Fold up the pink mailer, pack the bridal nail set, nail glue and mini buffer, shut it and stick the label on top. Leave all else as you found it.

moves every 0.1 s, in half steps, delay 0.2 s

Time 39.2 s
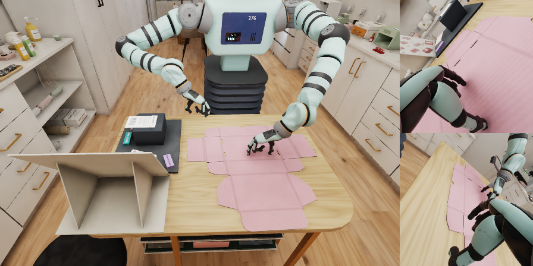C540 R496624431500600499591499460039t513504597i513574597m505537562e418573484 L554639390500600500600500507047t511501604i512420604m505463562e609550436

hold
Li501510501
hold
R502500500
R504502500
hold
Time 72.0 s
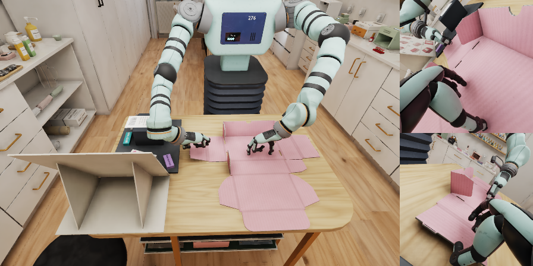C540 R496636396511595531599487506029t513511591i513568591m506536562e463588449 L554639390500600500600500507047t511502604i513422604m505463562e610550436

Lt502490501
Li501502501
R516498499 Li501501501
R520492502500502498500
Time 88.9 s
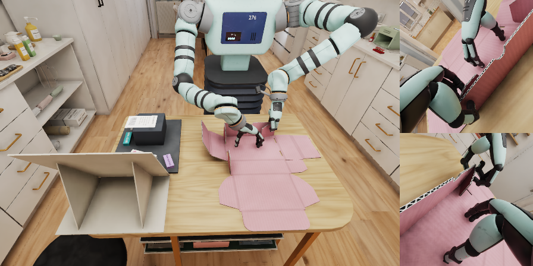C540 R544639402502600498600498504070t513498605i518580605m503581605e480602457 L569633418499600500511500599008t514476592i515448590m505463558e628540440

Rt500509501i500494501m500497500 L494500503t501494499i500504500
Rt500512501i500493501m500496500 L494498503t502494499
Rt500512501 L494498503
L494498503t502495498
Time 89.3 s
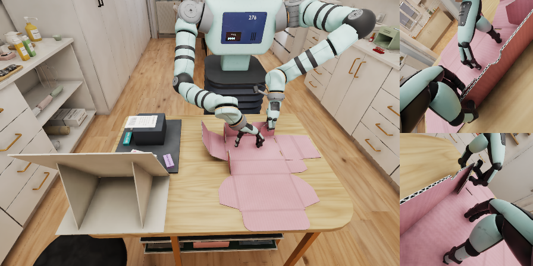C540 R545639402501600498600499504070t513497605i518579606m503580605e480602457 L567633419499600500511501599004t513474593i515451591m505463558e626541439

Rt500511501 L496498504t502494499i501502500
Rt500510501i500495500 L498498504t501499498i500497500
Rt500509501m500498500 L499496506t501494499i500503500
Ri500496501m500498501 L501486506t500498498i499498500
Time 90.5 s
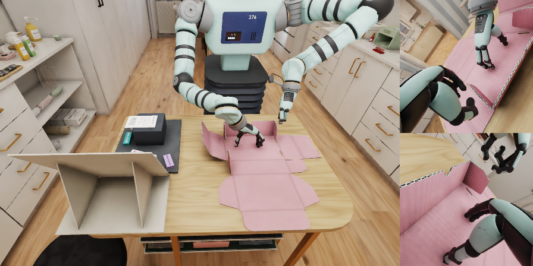C540 R545639402501600499600499504070t513496605i517579605m503580605e480603457 L580622414499600499535501594015t514477594i514436591m505463560e643528449

Rt500505501i500499501m500500501 L526508428494552505500t499503497
Rt500504500 L522512428494552505500
Rt500505501i500499500 L516518427493552507500
Rt500509501i500496500m500498501 L512532433495554508500t501501499
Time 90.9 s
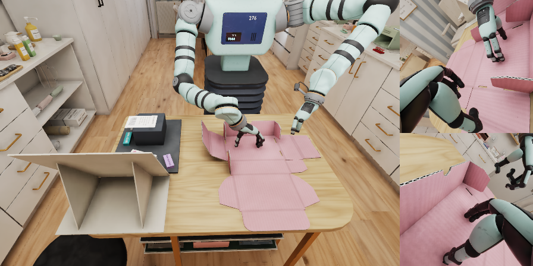C540 R545639402501600499600499504070t513497605i518579606m503580605e480602457 L588623398495600496569506572028t512488592i513432591m505463562e643529449

L505542438495552506500
L499552444497550506500
Rt500507501i500498501m500499501 L494556449497548506500
Rt500505501 L495538469498530504500
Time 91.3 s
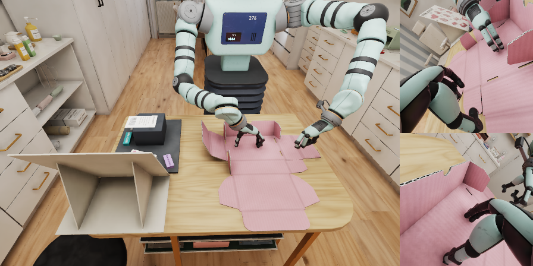C540 R545639402501600499600499504070t513496604i518579606m503580605e480603457 L590631384489599495592512538028t513489590i513432591m505463562e633546442

Ri500499500m500500501 L497512490
Rt500506501m500499501
Rt500509501i500496500m500498500
hold
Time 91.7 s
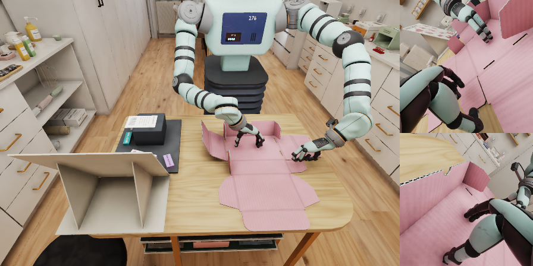C540 R545639402501600499600499504070t513497605i518579606m503580605e480603457 L589638378486599497597514520028t513489590i513432591m505463562e626556440

Rt500508501i500497501
Rt500506501i500498501m500499501 L498500498
Rt500504501i500499500m500500501 L498500496
hold
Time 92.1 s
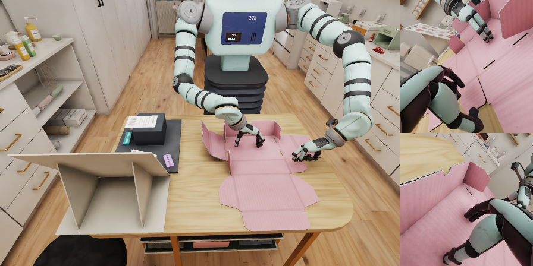C540 R545639402501600499600499504070t513497605i518579606m503580605e480602457 L589638378486599497597514521028t513489590i513432591m505463562e626556440

Rt500507501i500497500m500499501
hold
Rt500507501
Rt500505501i500499501 L498502498
L498510498
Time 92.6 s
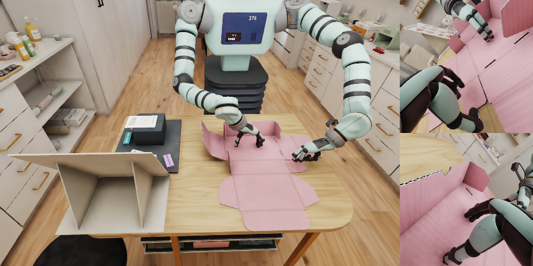C540 R545639402501600499600499504070t513496605i518579605m503580605e480603457 L589638378486599497597514521028t513489590i513432591m505463562e625557440

Ri500499500 L496516498
Rt500507501i500497500 L496518498
Rt500512501i500494500m500497500 L498516500
L496508500
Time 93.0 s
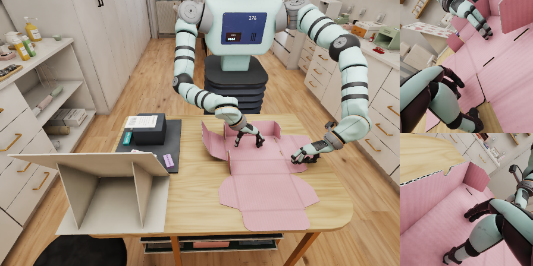C540 R545639402501600499600499504070t513497605i518579606m503580605e480602457 L589641378486599497597514521028t513489590i513432591m505463562e623561440

Rt500511501i500495501 L494504499
Rt500509501i500496501m500498501 L490504499
Rt500507501i500498501m500499501 L486504499
Rt500506501 L484504499
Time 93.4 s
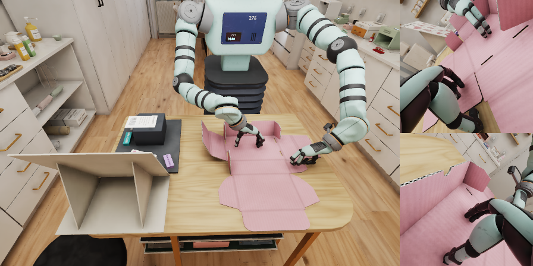C540 R545639402501600499600499504070t513497605i517579606m503580604e480602457 L588642377486599497597514521028t513489590i513432591m505463562e622562440

L484504499
Rt500507501
Rt500508501i500497500 L490500501t500499500
L490496501t500498500
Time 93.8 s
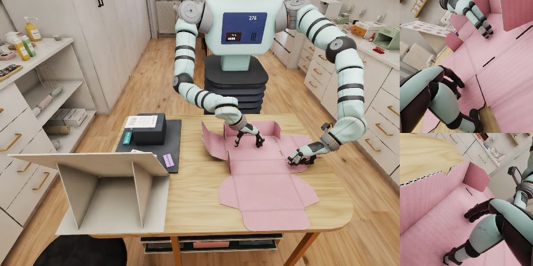C540 R545639402502600499600498504070t512496604i517578606m503579605e480602457 L586642377487599497597514521030t513491591i513432591m505463562e621561440

L490490499
Rt500507501i500498500 L490486499t501496499
Rt500506501i500499500 L490482499
Rt500505501i500500501m500501501 L488480501t500495498
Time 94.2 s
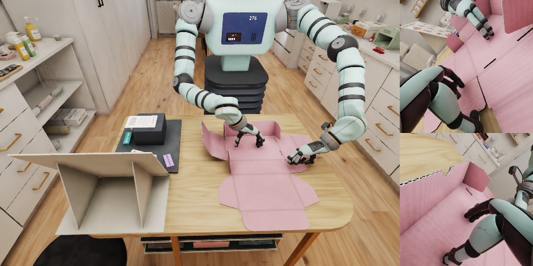C540 R545639402502600499600499504070t513496604i517578605m503579605e479603457 L586640377486599497597514521031t513492592i513432591m505463562e622559439

Rt500504501 L484478501
Ri500501500 L480476500t501494497
Rt500505501 L476476500
Rt500509501i500497500m500499500 L474480500t501494497
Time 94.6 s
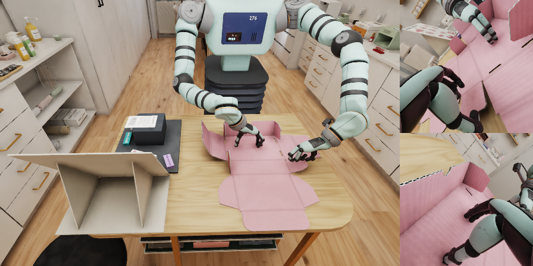C540 R545639402502600499600498504070t513496605i517578606m503579605e479603457 L584635377487599496597514521030t512491591i513432591m505463562e624554439

Rt500511501i500496500 L468482499t501499499i500503500
Rt500510501i500498501 L460484501t501496500i500504500
Rt500508501i500499500m501500501 L452488500m500500498
Rt500506501i501500500m501501501 L448498501
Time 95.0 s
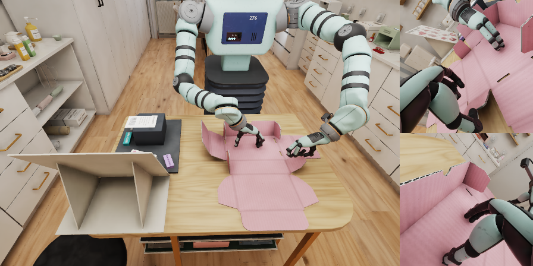C540 R545639402502600499600498504070t513495604i517578605m503578605e479603457 L581630377487599496597514521029t512490591i513434591m505463562e623549438

Rt500505501 L444512501502502502500t501493499i500503499m500500498
Rt500504500i501501500 L446528499t502493499i501504499m500500498
L452542498t502495500i501505499
Rt501503500 L462550497t502499501i501505499
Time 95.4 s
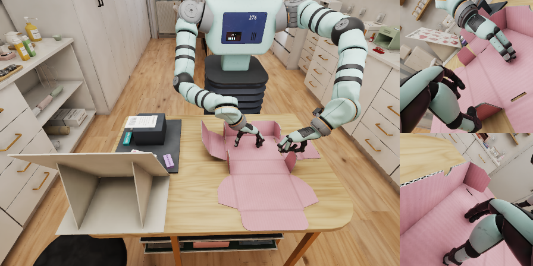C540 R545639402501600498600499503070t512496604i517579605m502579605e480602457 L570627377488599496597513521016t512480588i514438591m505463560e617547437

Rm501500501 L472548498t501502502i501506499m500500499
L480544500i501505499m500500499
L482536500t500501501i500502500
L488530501t500504502i499497502m500500504
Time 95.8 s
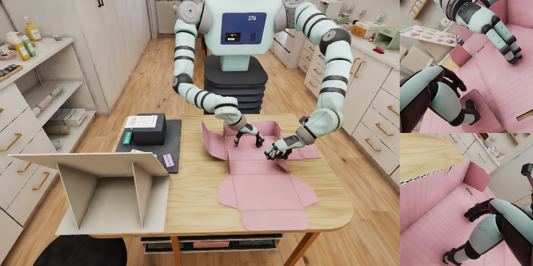C540 R545639402501600499600499504070t514496604i518579605m504580604e479603457 L563637377487599497597514520010t514476589i515444589m505463558e611556437

Ri500501500 L494522499t500505502
Lt499505502
L502500500t499505503
L508478501t499505503
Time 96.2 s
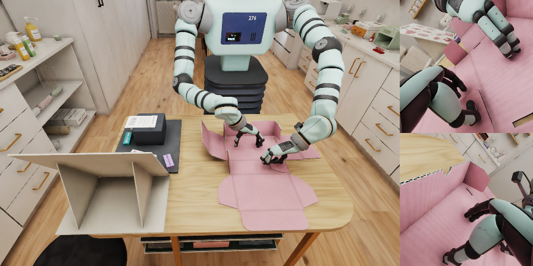C540 R545639402501600498600499504070t513496604i518579605m503580604e480603457 L561641377486599497597514520013t514478589i514442591m505463562e608561438

L514454499t499508502i499497500
L524444500
L538444501i500496500
L556444505500502500500t498505499i499493500
